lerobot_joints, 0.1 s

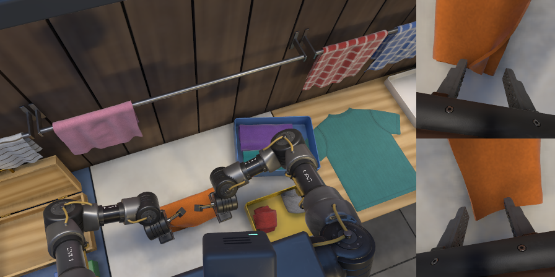R joints 58 15 -109 105 -66 -42 81, 337 -89 53, 10 7 -99, 99 7 10, 53. L joints 57 20 -108 109 -66 -45 88, 332 117 54, 11 -6 -99, -99 -7 -11, 54. Torso joints 881. Camera 109 27 1284, 39 -13 -91, -31 -95 0
{"right_j1.pos": 58.0, "right_j2.pos": 15.3, "right_j3.pos": -109.0, "right_j4.pos": 105.4, "right_j5.pos": -65.5, "right_j6.pos": -42.3, "right_j7.pos": 81.4, "right_grip.pos": 48, "left_j1.pos": 56.8, "left_j2.pos": 19.7, "left_j3.pos": -108.4, "left_j4.pos": 108.9, "left_j5.pos": -65.7, "left_j6.pos": -45.2, "left_j7.pos": 87.8, "left_grip.pos": 49, "t1.pos": 881.1}

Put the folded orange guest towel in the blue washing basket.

{"right_j1.pos": 57.5, "right_j2.pos": 15.6, "right_j3.pos": -109.2, "right_j4.pos": 105.5, "right_j5.pos": -64.5, "right_j6.pos": -43.4, "right_j7.pos": 80.5, "right_grip.pos": 49, "left_j1.pos": 57.2, "left_j2.pos": 19.7, "left_j3.pos": -108.8, "left_j4.pos": 107.5, "left_j5.pos": -64.4, "left_j6.pos": -45.0, "left_j7.pos": 86.2, "left_grip.pos": 49, "t1.pos": 881.5}
